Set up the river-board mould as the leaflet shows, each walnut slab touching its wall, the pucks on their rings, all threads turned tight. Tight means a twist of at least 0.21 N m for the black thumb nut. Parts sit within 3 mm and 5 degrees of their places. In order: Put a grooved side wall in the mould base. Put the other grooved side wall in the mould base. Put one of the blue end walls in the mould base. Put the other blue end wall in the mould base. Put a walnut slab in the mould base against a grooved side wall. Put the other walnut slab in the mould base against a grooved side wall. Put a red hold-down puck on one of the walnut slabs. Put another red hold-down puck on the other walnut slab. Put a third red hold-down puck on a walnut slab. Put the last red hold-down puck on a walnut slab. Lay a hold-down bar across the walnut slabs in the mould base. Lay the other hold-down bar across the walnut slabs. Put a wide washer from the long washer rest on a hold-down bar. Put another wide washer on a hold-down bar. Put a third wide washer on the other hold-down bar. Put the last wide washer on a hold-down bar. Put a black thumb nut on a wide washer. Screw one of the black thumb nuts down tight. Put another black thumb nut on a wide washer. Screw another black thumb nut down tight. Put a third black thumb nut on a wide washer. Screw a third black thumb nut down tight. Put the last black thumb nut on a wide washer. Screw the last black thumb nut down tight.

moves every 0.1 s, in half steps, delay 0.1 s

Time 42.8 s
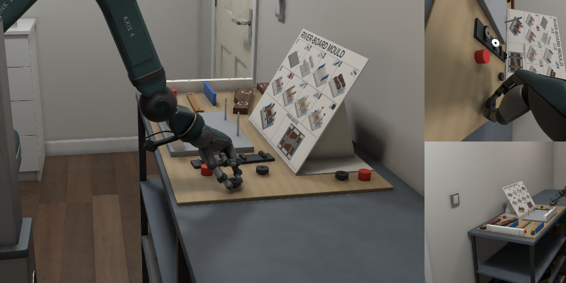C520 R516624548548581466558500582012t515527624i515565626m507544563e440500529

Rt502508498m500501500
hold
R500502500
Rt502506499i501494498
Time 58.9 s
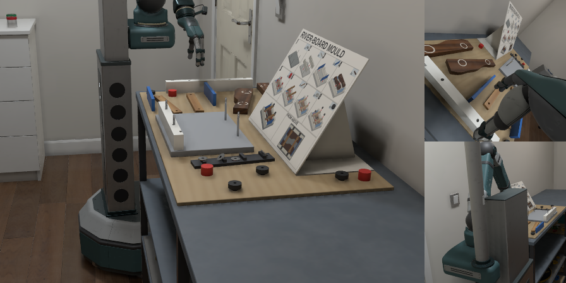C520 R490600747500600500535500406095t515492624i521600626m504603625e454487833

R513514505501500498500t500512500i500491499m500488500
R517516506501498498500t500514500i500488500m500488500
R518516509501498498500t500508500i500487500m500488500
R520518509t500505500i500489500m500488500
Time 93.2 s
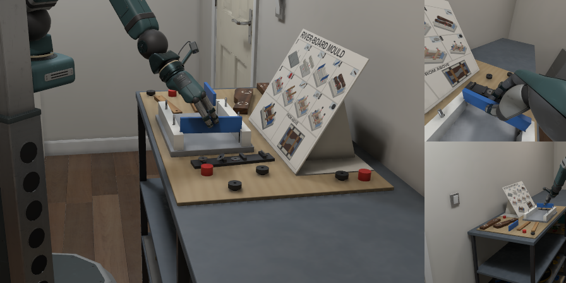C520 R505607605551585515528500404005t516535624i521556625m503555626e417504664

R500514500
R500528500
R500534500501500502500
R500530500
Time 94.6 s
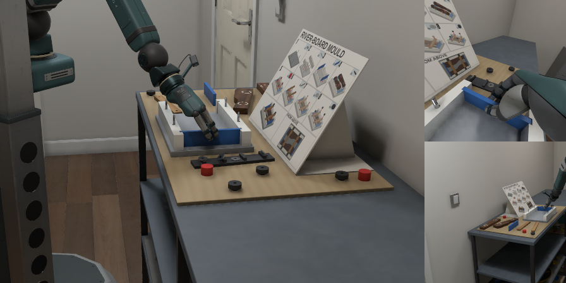C520 R504616605550585515528501404008t516534624i521557626m503556626e420509661

Rm500507500
Rt500499500m501504500
Ri500501500
hold
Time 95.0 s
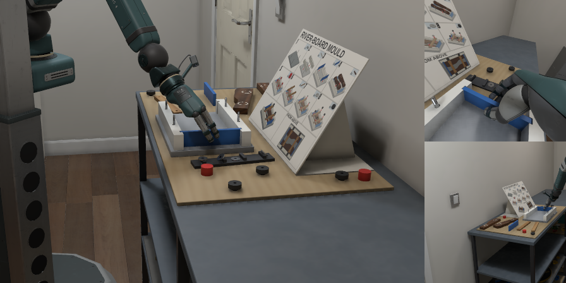C520 R504616605550585515528501404019t516530624i521564626m504564626e420509661

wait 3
R500490500
R500472500
R498454501
R498446501
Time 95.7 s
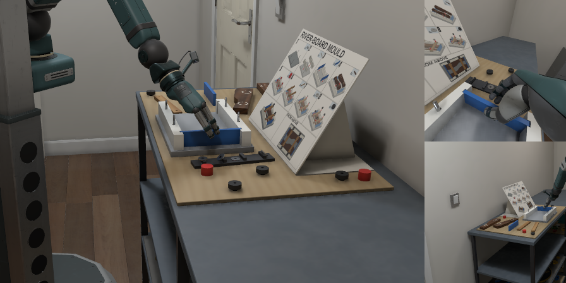C520 R505612605550585515528501404018t516530624i521563625m504564626e419507662

R500444500
R500448500
R501460502
hold
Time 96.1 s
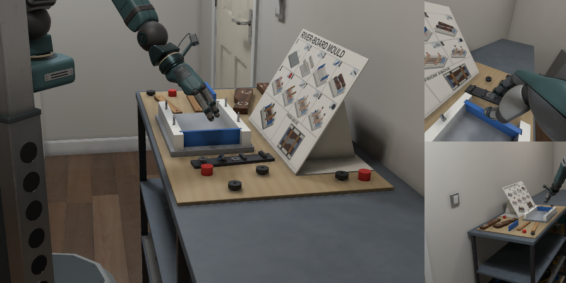C520 R504603605550585515528501404018t516530624i521563625m504564626e415502665

hold
hold
hold
R513498529497490504500t500498500i500502500m500502500
R525498561495480507500
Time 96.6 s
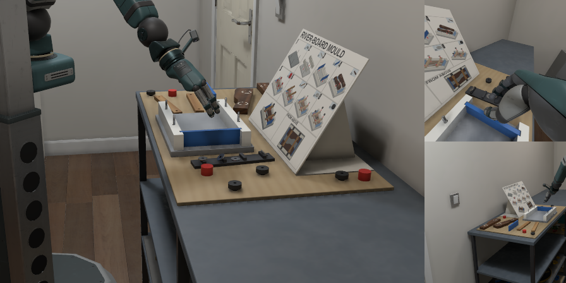C520 R504600605550585515528501404018t516530624i521563625m504564626e414501666

R534498588491472509500
R535500603492468511500
R535500612492466511500
R533498616489466510500
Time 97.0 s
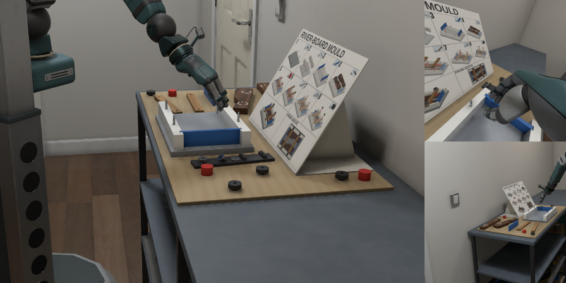C520 R510600621542589519545498411022t515528624i521565625m504566626e415499672

R527500619489464510500
R524498620489464510500
R519498621489464510500
R515500621489464510500
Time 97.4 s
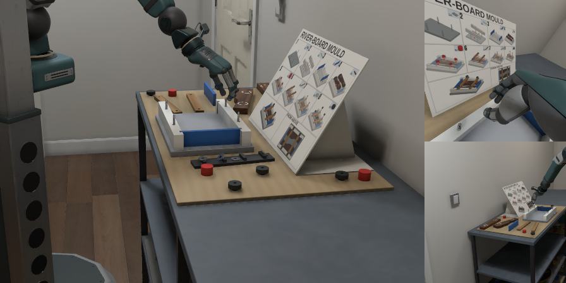C520 R515600645530593521566496425022t515528624i521565625m504566626e417496680

R510502621489464510500
R506506621490464507500
R501510619489464506500
R495512617488464506500
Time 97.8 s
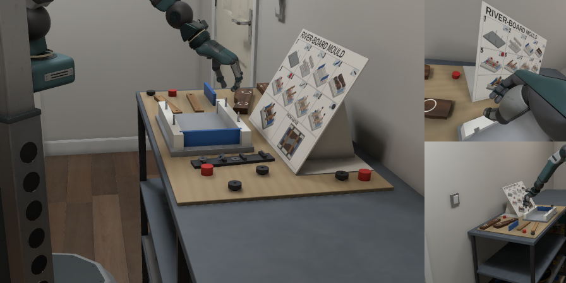C520 R517601665519596520581495442022t515528624i521565625m504566626e417495689

R491514617488462508500
R486518617488462508500
R482520613489464506500
R478520610488464504500
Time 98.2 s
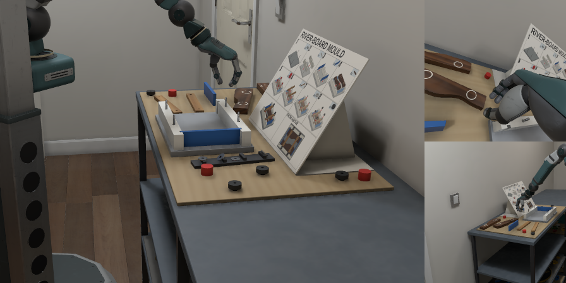C520 R514604692509599514595496469022t515528624i521565625m504566626e417494696

R473520609488464504500
R470520608488462504500
R466520603488464504500
R463520598488464504500
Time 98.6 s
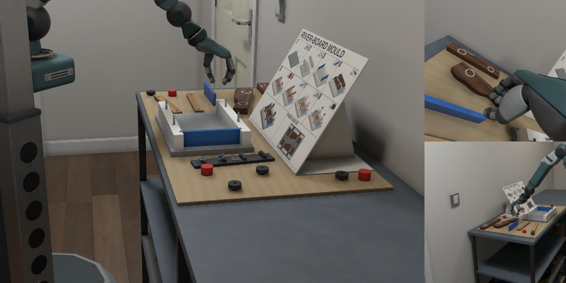C520 R509608713503600507600497496022t515528624i521565625m504566626e417494704

R468516582490470503500
R473512561493478504500
R484506535496488502500
hold
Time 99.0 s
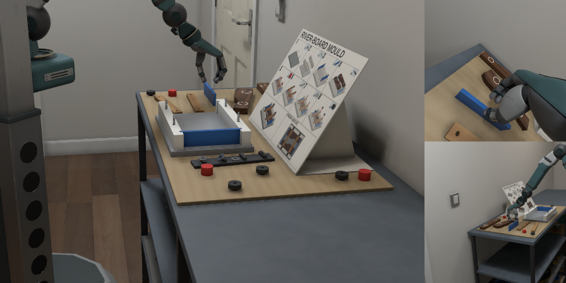C520 R502612729500600500598500517022t515528624i521565625m504566626e416494710

hold
hold
R502512504502502499500
R503524505503502501500
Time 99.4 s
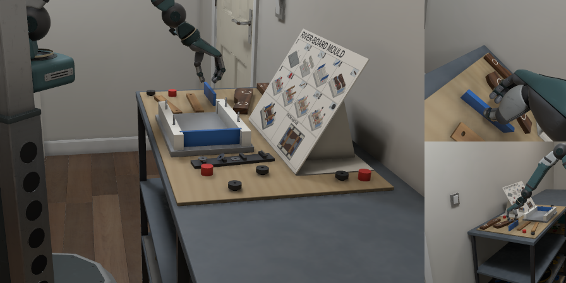C520 R502612730500600499598500519022t515528624i521565625m504566626e416493711

R502530504
R501526502
R500524500
R500522500
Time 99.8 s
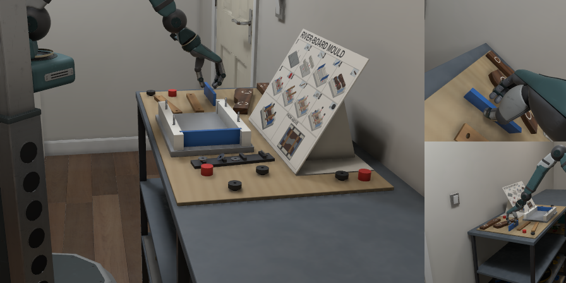C520 R502617731500600500598500519022t515528624i521565625m504566626e420496711

hold
R500504500
hold
Rt500505500i500495500m500494500
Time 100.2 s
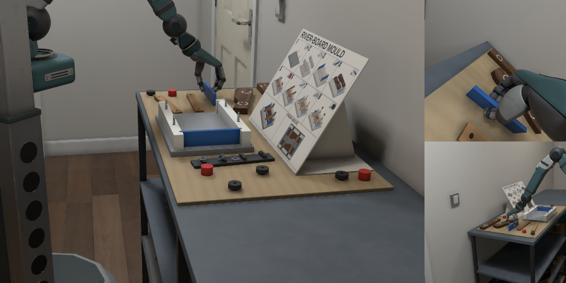C520 R502620731500600500598500519022t515528624i521565625m504566626e422498712

hold
Ri500494500m500494500
Rt500504500i500494500m500494500
Rt500504500i500494500m500494500
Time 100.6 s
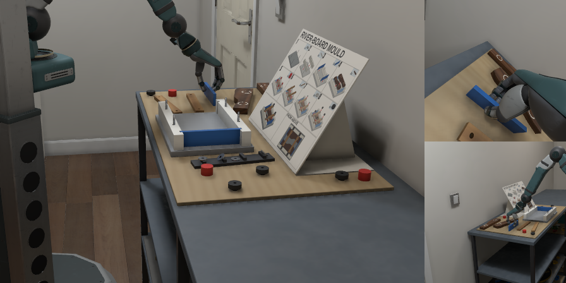C520 R502620731500600500598500519013t516533624i521561626m504560626e422498712

Ri500494499m500494499
Rt500499500i500493500m500499499
Rt500505499i500497499m500498499
Rt501511496i499495497m500497498
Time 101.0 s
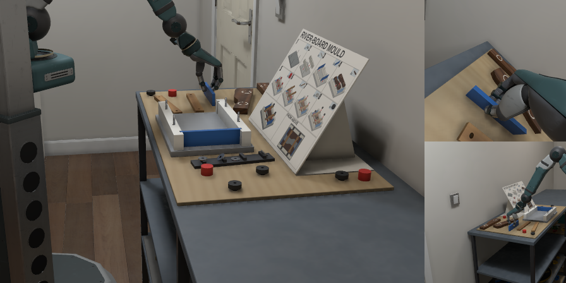C520 R502620731500600500598500519007t515533625i521555626m504556626e422498712

Rt501516495i499493496m500495498
hold
Ri500491497m501494498
Rt501513496
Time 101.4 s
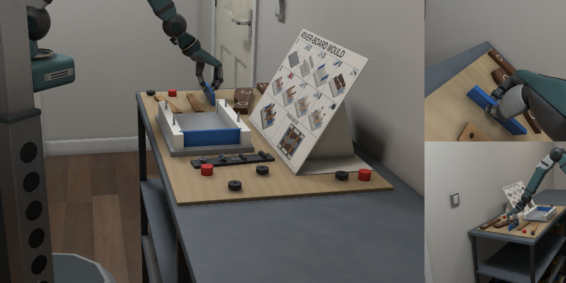C520 R502620731500600500598500519005t515535624i521555625m504556625e422498712

hold
hold
R500482500
R503464494500502500500
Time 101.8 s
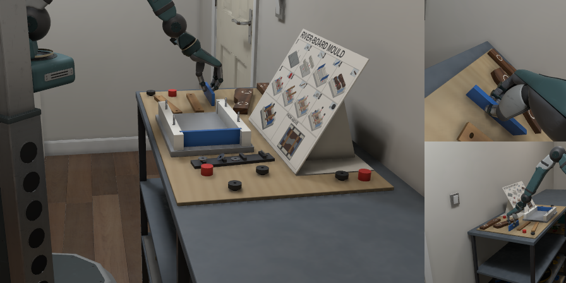C520 R502620731500600500598500519005t516535624i522555626m504555626e422498712

R513456477500506500500
R525456458500510500500
R539454435500514500500
R544452419500516500500
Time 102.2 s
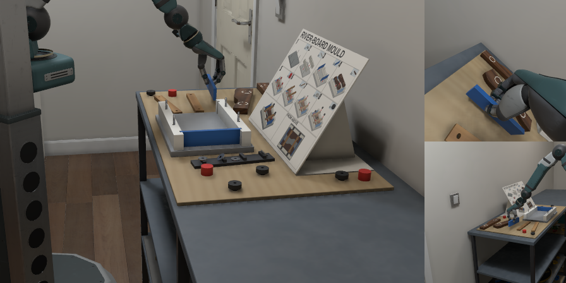C520 R504612727500600500599500515005t516535624i522555626m504555626e418495709

R544450412500518500500
R541450409500518500500
R538454404500518500500
R535460401497518499500
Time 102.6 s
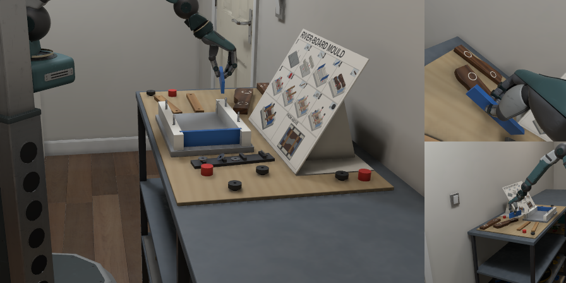C520 R513602710500600501600500502005t516535624i522555626m504555626e417493703

R533468398497518499500
R528474393500518500500
R525482391500520500500
R522488390499518498500
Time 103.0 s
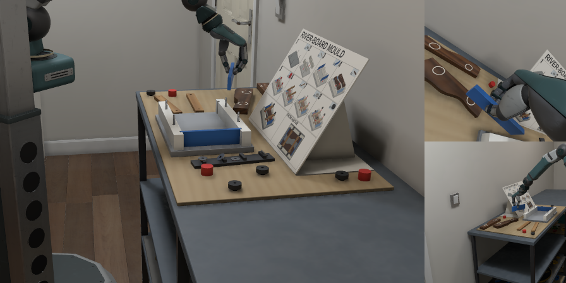C520 R520595690500600500599500489005t516535624i522555626m504555626e418494697

R516494388497518499500
R512498388498518501500
R508500388500518500500
R505500392499518498500
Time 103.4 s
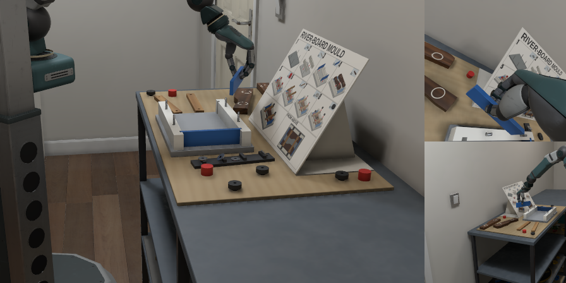C520 R524593667500600500597500476005t516535624i522555626m504555626e421497689

R501500410499514498500
R499498433500510500500
R499500462
hold
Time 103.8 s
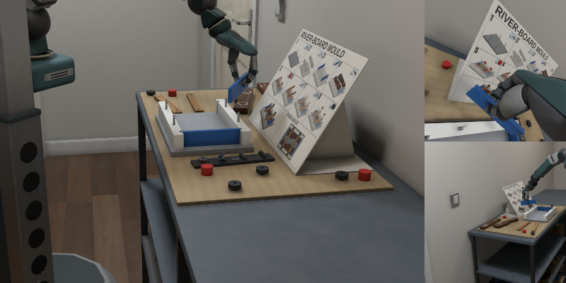C520 R525593649500600500594500466005t516535624i522555626m504555626e423501682

R498498496499500498500
hold
hold
B499500501
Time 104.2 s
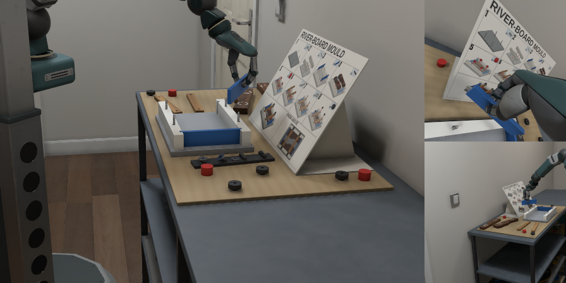C520 R525593647500600500594500465005t516535624i522555626m504555626e423501682

B492500509
R500500500 B479500525
R499498498 B464499543
R496498497t502513496m500494497 B452497558
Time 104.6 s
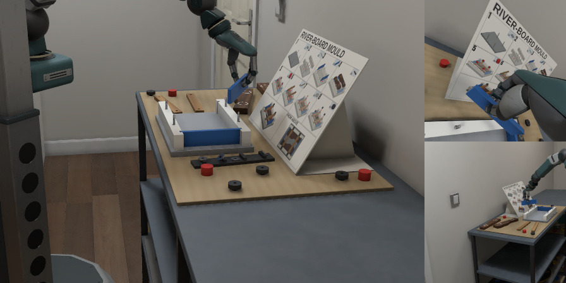C520 R524594650500600500595500468005t516535624i522555626m504555626e421501680

R498498501 B444497567
B441496569
B442497566
B449497559
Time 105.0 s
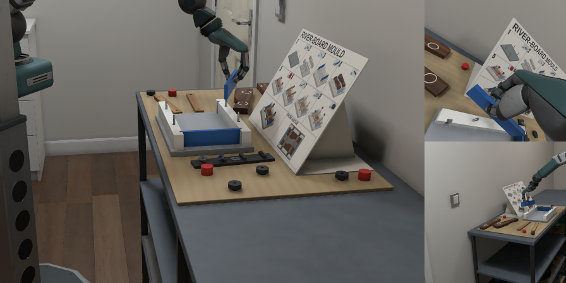C520 R518593660500600500599500485005t516535624i522555626m504555626e411501672

B460498546
B475499531
R502502502 B491499513
R502502500 B505500509
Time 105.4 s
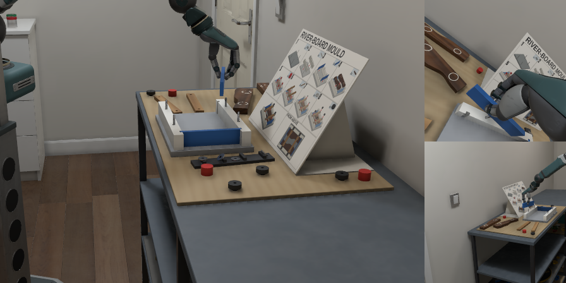C520 R512593667500600500600500500005t516535624i522555626m504555626e405501664

B518500520
R500498504 B529500537
B539501551
R498500504 B547502564
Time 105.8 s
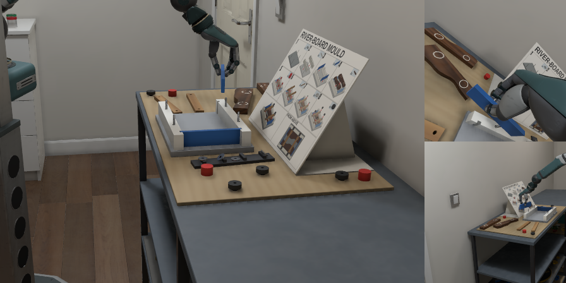C520 R513594681500600500600500505005t516535624i522555626m504555626e405501673

R498500502 B554503572
B558504577
R500498502 B560504579
B560505578
